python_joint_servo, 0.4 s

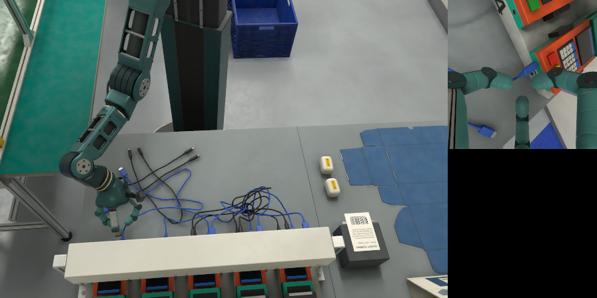R joints 4 32 55 34 -98 15, 602 71 75, 48 30 -82, 80 -53 28, 28, tips 0 -22 136, 19 11 137, -19 11 136. Torso joints 752. Base. Camera 838 427 1086, -50 -15 -85, -35 94 4
arm.servo_j([0.076, 0.553, 0.966, 0.596, -1.716, 0.269])
arm.gripper.move(0.028)
arm.move_thumb(0.000, -0.022, 0.136)
arm.move_index(0.019, 0.011, 0.137)
arm.move_middle(-0.019, 0.011, 0.136)
torso.move(0.752)
base.move(0.000, 0.000, 0.000)

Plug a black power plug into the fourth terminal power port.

arm.servo_j([0.100, 0.401, 1.274, 0.580, -1.806, 0.242])
arm.gripper.move(0.018)
arm.move_thumb(0.000, -0.019, 0.135)
arm.move_index(0.015, 0.009, 0.135)
arm.move_middle(-0.016, 0.009, 0.134)
